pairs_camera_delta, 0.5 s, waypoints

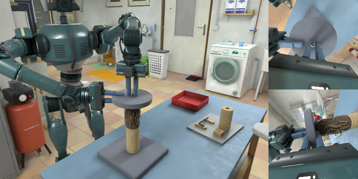R -55 32 787, 99 5 -12, 0 93 36, 18. L -8 12 773, 0 93 36, 95 11 -28, 15. Base. Camera 587, -1 -93 -36

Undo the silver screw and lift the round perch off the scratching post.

R: position x=+0 y=-1 z=-1 rotation rx=-0.1 ry=+0.1 rz=-0.2 grip=-18 | L: position x=+2 y=+0 z=+0 rotation rx=+0.0 ry=+15.5 rz=+5.9 grip=+5 | base forward=-1 left=+0 turn_left=+0.0
